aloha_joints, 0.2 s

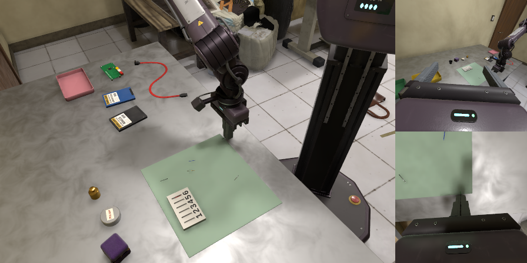R joints 62 83 -98 134 -65 -27 -8, 251 -290 21, -1 -1 -100, -60 -80 1, 0. L joints 23 64 -21 118 -39 28 -117, 483 98 323, 25 -95 -18, -96 -26 2, 110. Torso joints 744. Camera 815 -111 624, -64 -31 -71, -39 92 -5
[0.409, 1.111, -0.362, 2.051, -0.689, 0.491, -2.044, 1.00, 1.087, 1.450, -1.719, 2.339, -1.135, -0.466, -0.133, 0.00, 0.744]

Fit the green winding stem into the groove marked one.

[0.409, 1.110, -0.363, 2.051, -0.689, 0.491, -2.044, 1.00, 1.118, 1.467, -1.686, 2.333, -1.178, -0.416, -0.137, 0.04, 0.744]
